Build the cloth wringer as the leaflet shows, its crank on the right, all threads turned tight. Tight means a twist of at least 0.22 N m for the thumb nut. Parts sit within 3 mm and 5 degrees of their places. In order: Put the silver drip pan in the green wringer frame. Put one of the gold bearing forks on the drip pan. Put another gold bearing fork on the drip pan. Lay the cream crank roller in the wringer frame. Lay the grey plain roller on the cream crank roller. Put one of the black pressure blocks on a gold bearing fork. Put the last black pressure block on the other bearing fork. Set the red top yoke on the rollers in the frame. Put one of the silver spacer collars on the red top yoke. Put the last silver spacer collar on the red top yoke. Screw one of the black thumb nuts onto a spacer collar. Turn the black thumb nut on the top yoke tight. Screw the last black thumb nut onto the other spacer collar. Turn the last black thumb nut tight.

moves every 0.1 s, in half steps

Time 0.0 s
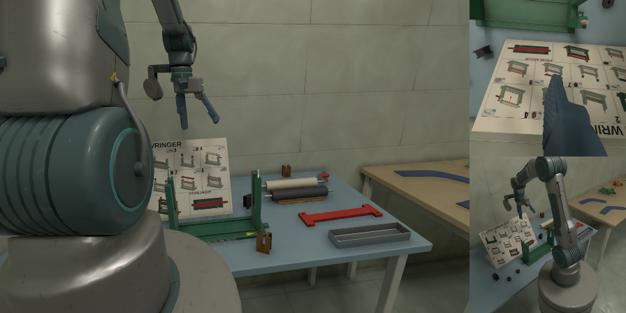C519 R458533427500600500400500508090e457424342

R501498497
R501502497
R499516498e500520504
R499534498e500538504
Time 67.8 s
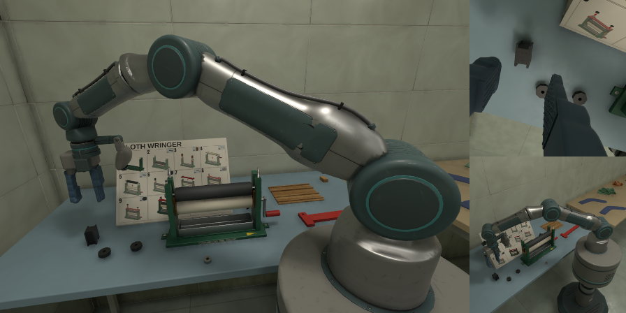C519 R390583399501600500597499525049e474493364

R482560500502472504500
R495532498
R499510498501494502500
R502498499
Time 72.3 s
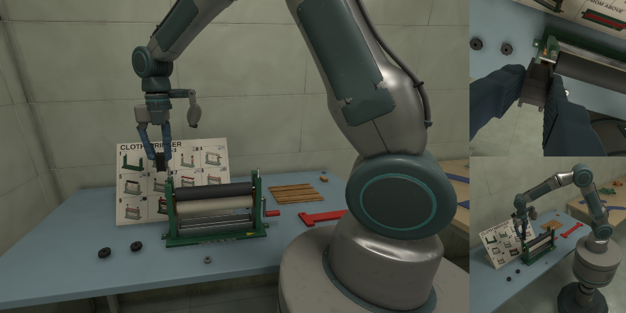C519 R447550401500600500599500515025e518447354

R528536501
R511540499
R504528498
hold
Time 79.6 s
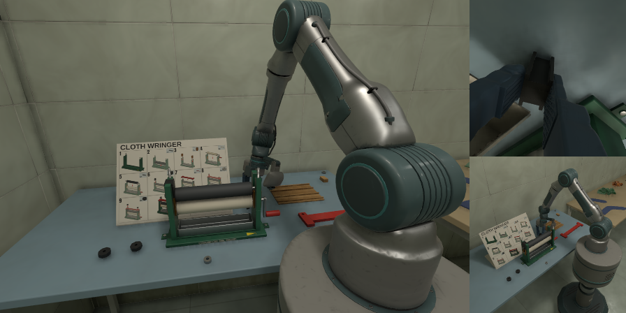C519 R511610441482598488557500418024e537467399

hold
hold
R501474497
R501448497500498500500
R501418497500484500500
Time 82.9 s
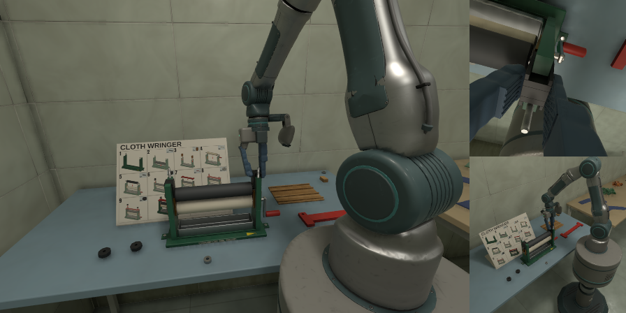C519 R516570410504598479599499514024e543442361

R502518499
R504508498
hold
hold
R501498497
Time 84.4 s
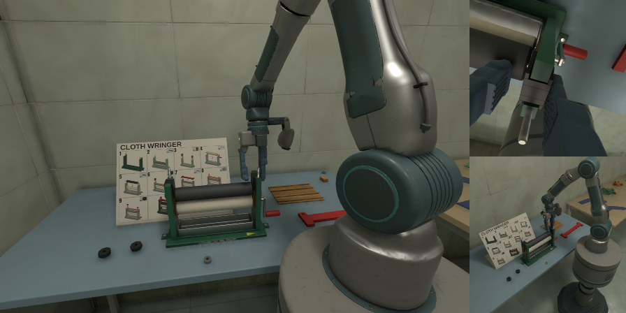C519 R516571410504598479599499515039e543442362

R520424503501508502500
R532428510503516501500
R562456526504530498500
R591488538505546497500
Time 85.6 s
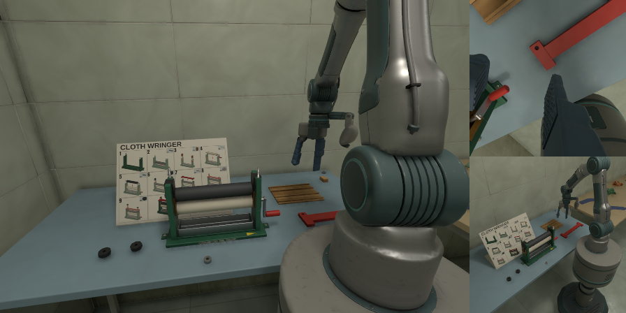C519 R564570424497599489576495435060e562441363

R595568488502554487500
R593570482502556487500
R588574478502554490500
R582572479500552491500
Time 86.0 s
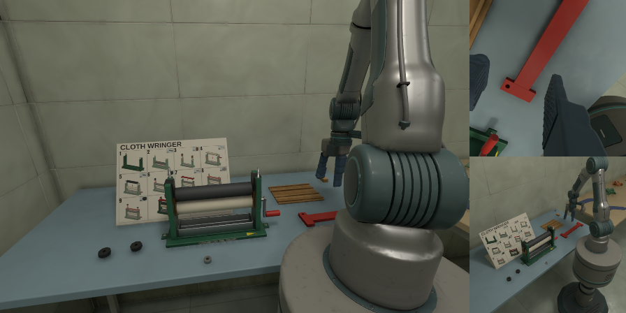C519 R585586421499600491541492409060e571446372

R565558481500542491500
R547542486498530492500
R522522490499516494500
hold
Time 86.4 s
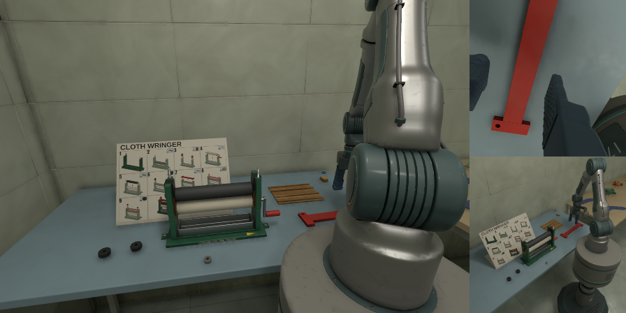C519 R596595419501599490519490402060e578451379

R499498498
hold
hold
hold
R496498497
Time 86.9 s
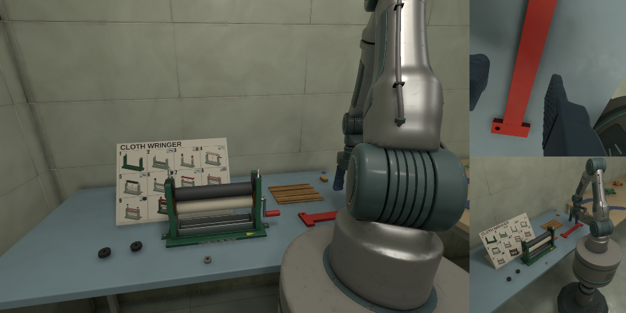C519 R596596419502599490518490402060e578451379

hold
R497498499
hold
hold
hold
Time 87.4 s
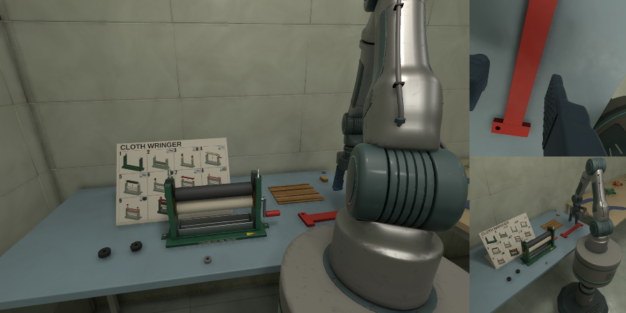C519 R596596419502599490518490402060e577451379

R492526498500500500483
R487554498
R486576499
R489574501
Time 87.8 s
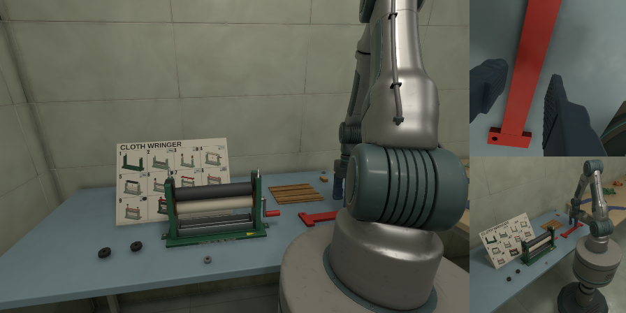C519 R594605419502599489518489402043e579456386

R493558499
R497538499
R498526501
R498522501
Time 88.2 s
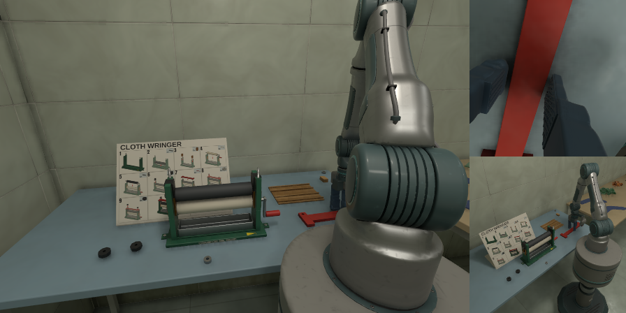C519 R593615419502599489518489402043e581463394

R499512503
hold
hold
R499500498500500500460
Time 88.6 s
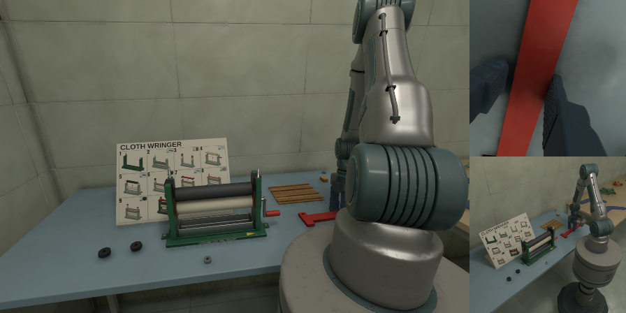C519 R593617420502600490518490402042e581464395

R499500498500500500460
R499500498498500501460
hold
R499500498500500500490
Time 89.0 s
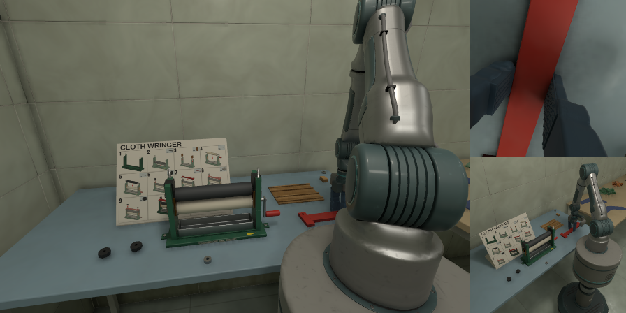C519 R593617420501599490518490402035e581464395

R499500498500500500490
R499500498500500500490
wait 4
R499476498
R499448498
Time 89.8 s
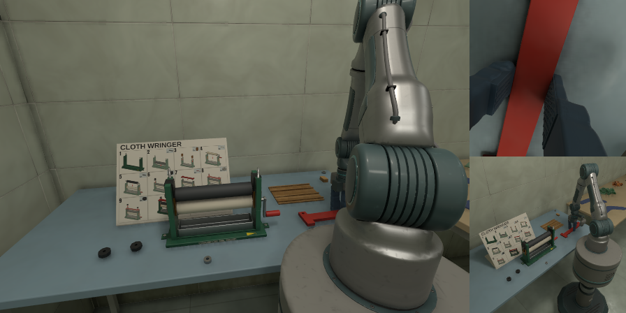C519 R593615420501599490519490402035e581463394

R495416498
R490396498
R479384500
R467384502500502500500
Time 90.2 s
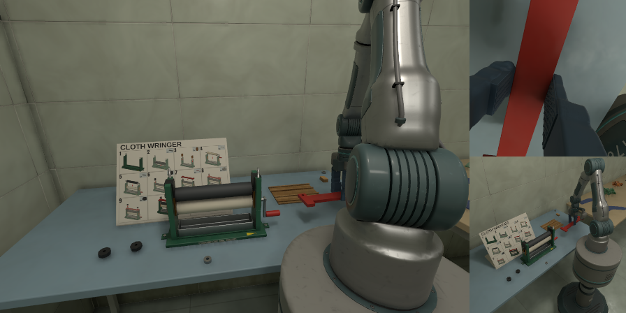C519 R590594420502599490518490402035e575451380

R452388503
R439394505
R426402506
R415412507
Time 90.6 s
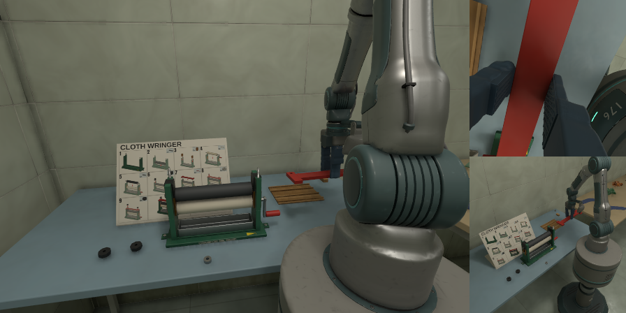C519 R578574421502599490517490402035e566442364

R406420507501502502500
R402428507
R396434505
R393440503
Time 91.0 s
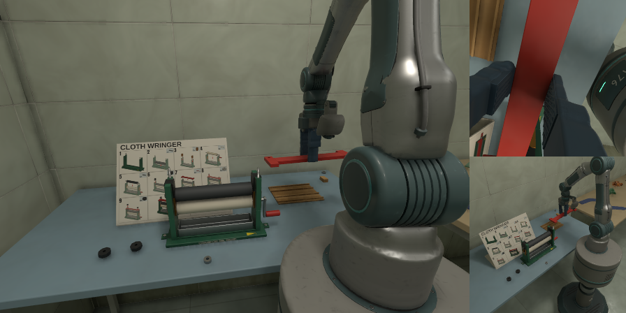C519 R558560422502600490517490402035e559438354

R390446498
R389452491499502503500
R386460486
R386466482
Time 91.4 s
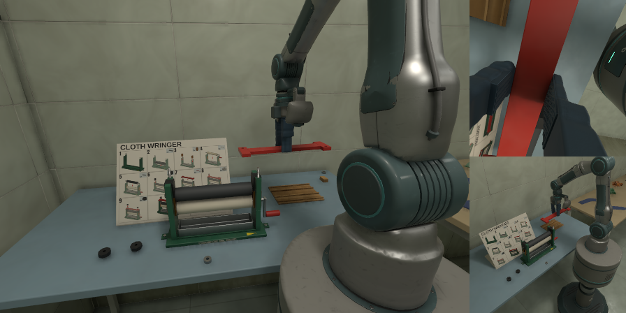C519 R535551420502599490516490402035e554437349

R385472475
R386478468
R384486462501502502500
R387492458
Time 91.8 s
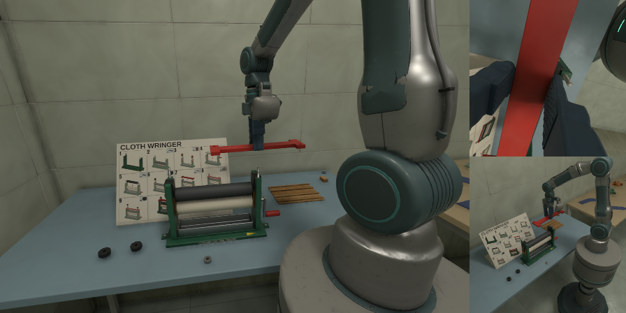C519 R512548414503600490515490402035e549437347

R388498456
R389502453
R391508454
R397514455499502503500
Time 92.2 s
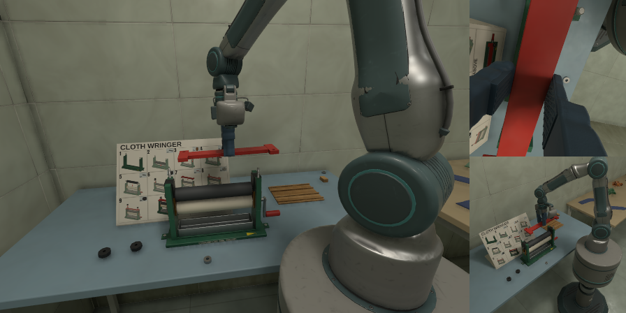C519 R489550405502600490515490402035e542438348

R420520465
R446526475
R475524486
R493518495
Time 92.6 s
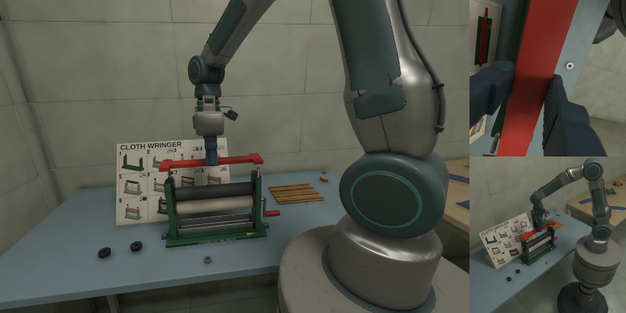C519 R479555400501599490514490401035e535440350

R502508499
hold
R501496497
hold
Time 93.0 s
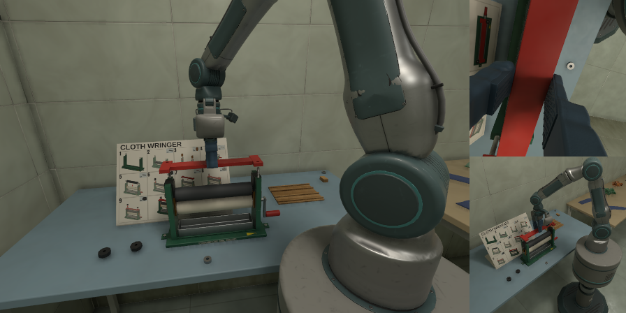C519 R479556401501599490514490401035e535440351

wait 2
R504496498
hold
R504494498
hold
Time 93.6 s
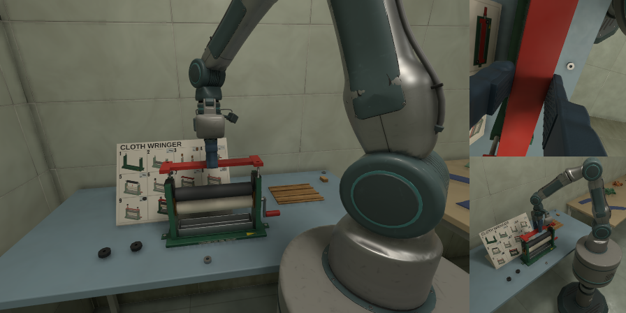C519 R480557401501599490514490402035e535440351

hold
hold
R504504498503500501500
R504514500
R504520500
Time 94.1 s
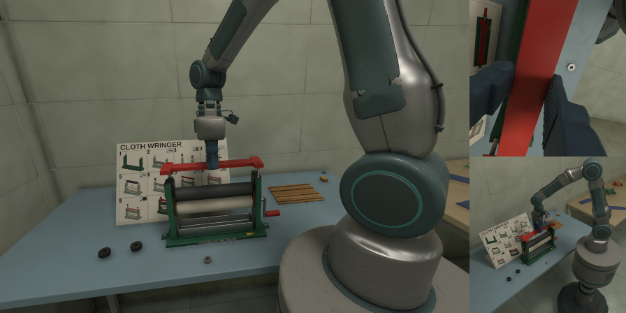C519 R480558401501600491514491401035e535440351

R502520499
R501524497
R503528496
R504526498
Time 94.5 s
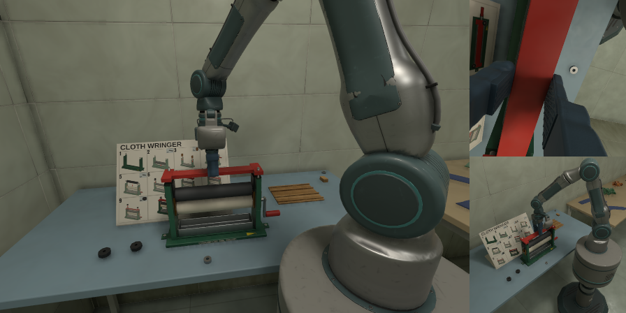C519 R480564401501600491514490401035e532442354

R502518499
R502506499
hold
hold
R503502496500500500510
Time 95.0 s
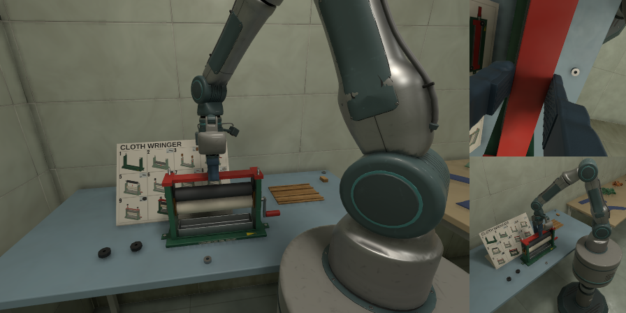C519 R480567401501600491514491401035e531442355

R503502496500500500508
hold
hold
hold
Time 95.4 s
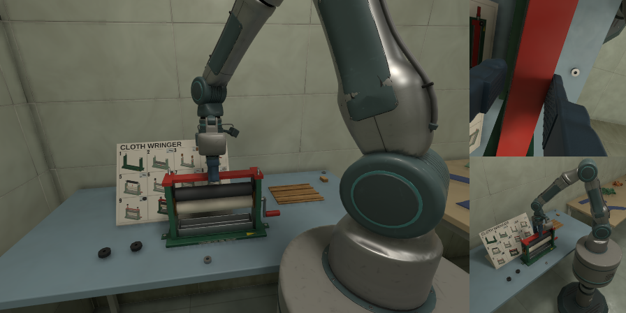C519 R480567401501600491514490401043e531443355

hold
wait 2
R503470496501502502503
R509444500501504502500
R535436522499514503500
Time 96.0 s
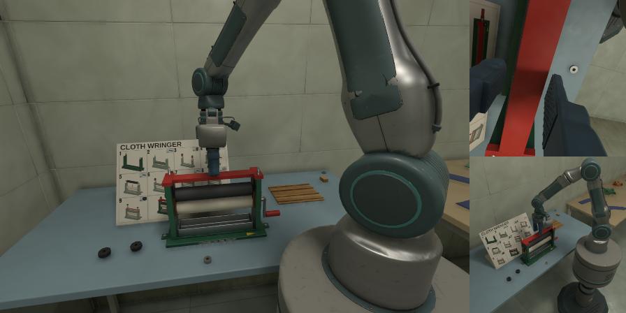C519 R481561401500600491512491401046e534441353

R563450550497524504500
R582470572498532505500
R588486575498532505500
R590496575499532503500
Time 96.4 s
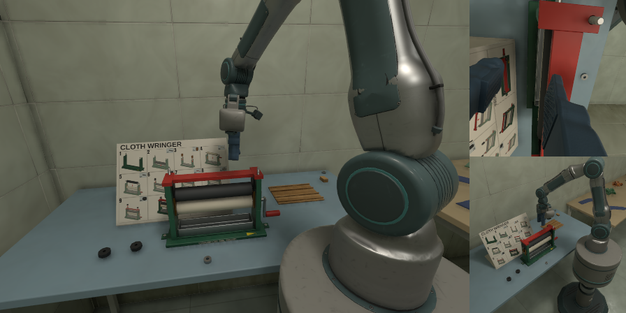C519 R497555415494599489491489401046e542440354

R588502575499532503500
R589506577502532504500
R589508577502532504500
R589512577502532504500
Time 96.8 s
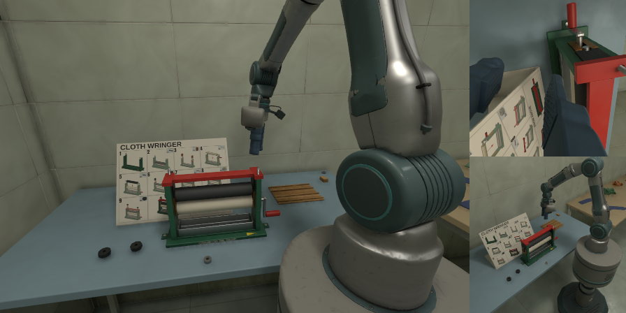C519 R515557431488599491469488406046e547441361

R587514578502532504500
R587518578502532504500
R586520576502532504500
R586524576504532503500
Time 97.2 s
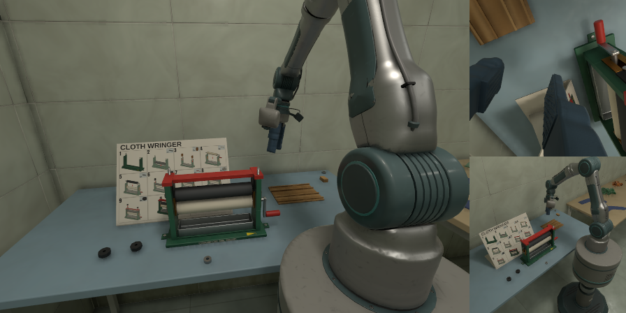C519 R533561448483598494449486415046e552445371

R584526577505532504500
R583528578505532504500
R584532580504534503500
R583534578504534503500
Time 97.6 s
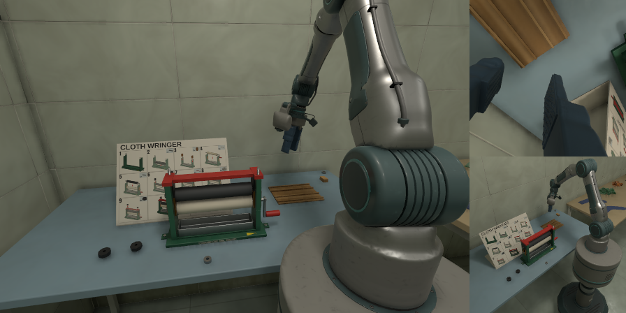C519 R550567464479598500431486429046e559451383

R582536577504532503500
R580536577505532504500
R580538577505532504500
R581540579505532502500
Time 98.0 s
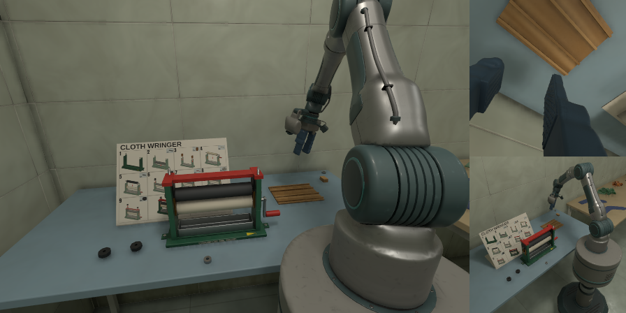C519 R566575480477597507417484446046e568461395

R580540577505532502500
R578538578506532503500
R578538578506534503500
R581538579505534502500
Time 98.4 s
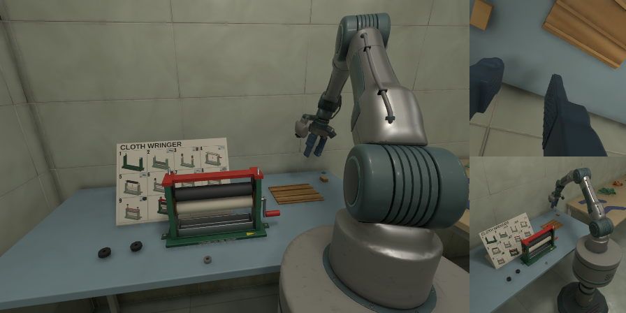C519 R583583497477596515408483466046e577473405

R578538578505532502500
R578538578507532501500
R578538578507532501500
R578538578507532501500
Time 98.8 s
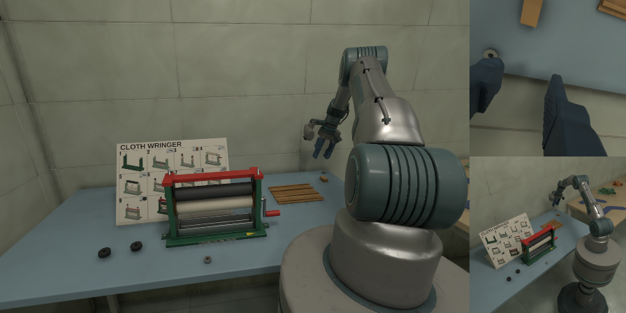C519 R600590513480595522402482487046e585489414

R574536574507532501500
R559530559507526501500
R541520542506518499500
R518508522
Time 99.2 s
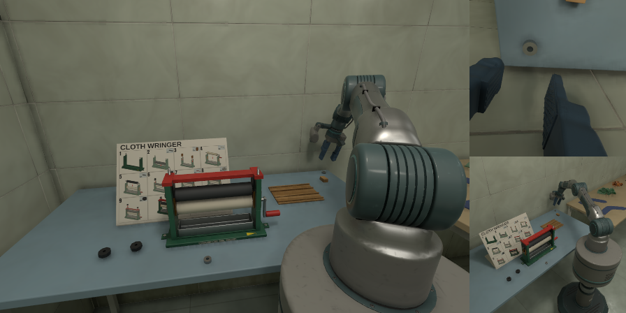C519 R611596524483594528402482502046e591507419

R504500507502504499500
hold
hold
R497498499
hold
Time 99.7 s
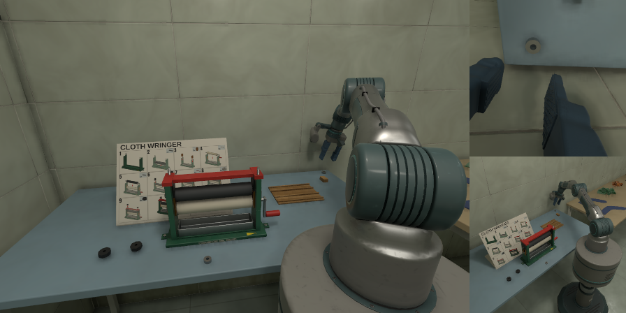C519 R612596525483594528402482503046e592509420

R497512499502500499478
R502534499
R503556501
R504568500
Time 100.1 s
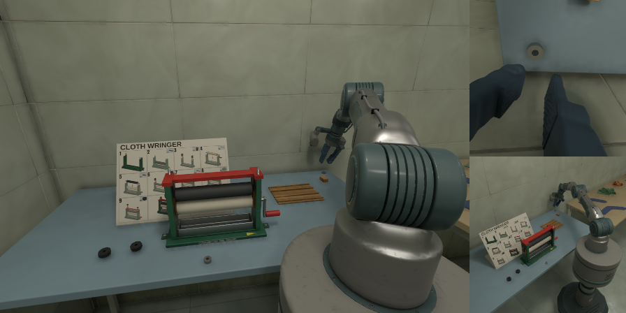C519 R612603525483594529402482503024e592514421

R502560499
R501542497
R498526496
R499522494500500500500
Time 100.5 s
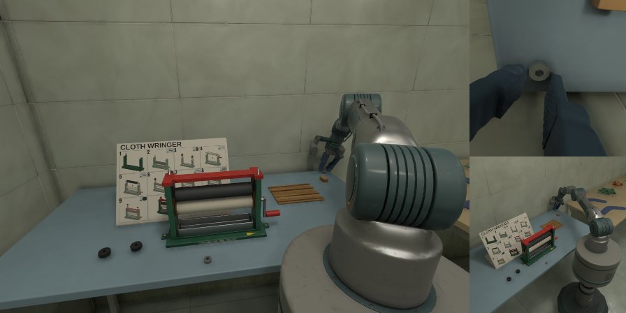C519 R613613526483594529402482503024e593521422

R498516496
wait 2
R498498496
hold
R498498496500500500492
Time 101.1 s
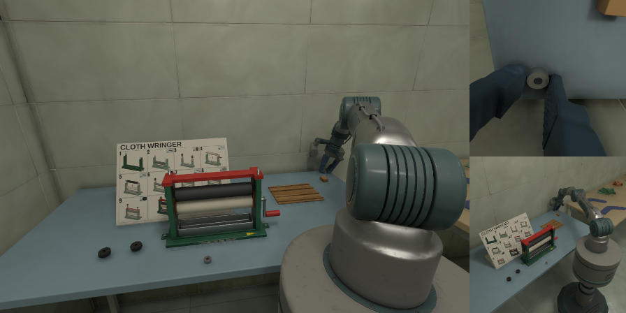C519 R613616526483594529402482503024e593523422

hold
hold
hold
hold
